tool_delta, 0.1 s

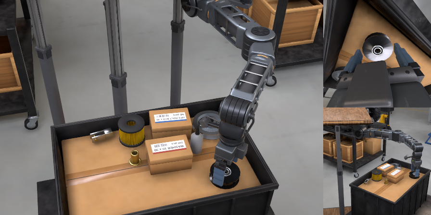R 187 935 811, -1 100 0, -51 0 -86, 94. Camera 2028, 0 65 76, 100 0 0

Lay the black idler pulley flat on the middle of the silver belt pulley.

R500500516500500500500
